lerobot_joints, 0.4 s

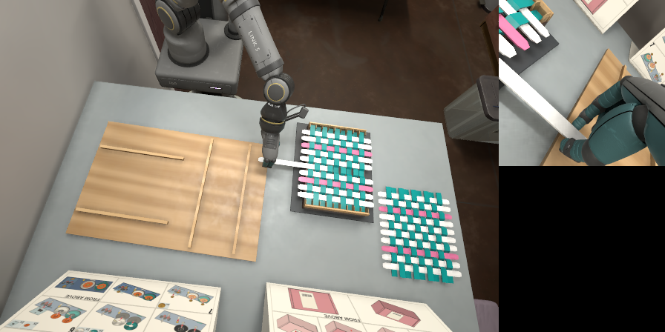R joints -57 29 -13 96 -38 37 77, 463 318 38, 0 0 -100, 100 -6 0, 5, tips 13 27 104, 13 53 105, 5 37 61. Torso joints 477. Base. Camera 717 257 690, -33 1 -94, -10 99 5
{"j1.pos": -56.7, "j2.pos": 28.7, "j3.pos": -12.8, "j4.pos": 95.9, "j5.pos": -37.6, "j6.pos": 36.9, "j7.pos": 76.8, "grip.pos": 7, "thumb_x.pos": 13.4, "thumb_y.pos": 26.5, "thumb_z.pos": 104.0, "index_x.pos": 13.2, "index_y.pos": 52.6, "index_z.pos": 105.0, "middle_x.pos": 5.1, "middle_y.pos": 36.6, "middle_z.pos": 61.1, "t1.pos": 476.5, "forward.pos": 0.0, "left.pos": 0.0, "turn_left.pos": 0.0}

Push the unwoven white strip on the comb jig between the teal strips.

{"j1.pos": -57.7, "j2.pos": 32.4, "j3.pos": -11.7, "j4.pos": 90.2, "j5.pos": -36.4, "j6.pos": 39.9, "j7.pos": 77.1, "grip.pos": 5, "thumb_x.pos": 13.7, "thumb_y.pos": 27.6, "thumb_z.pos": 103.9, "index_x.pos": 13.2, "index_y.pos": 51.6, "index_z.pos": 104.8, "middle_x.pos": 5.0, "middle_y.pos": 36.7, "middle_z.pos": 61.3, "t1.pos": 476.5, "forward.pos": 0.0, "left.pos": 0.1, "turn_left.pos": 0.0}
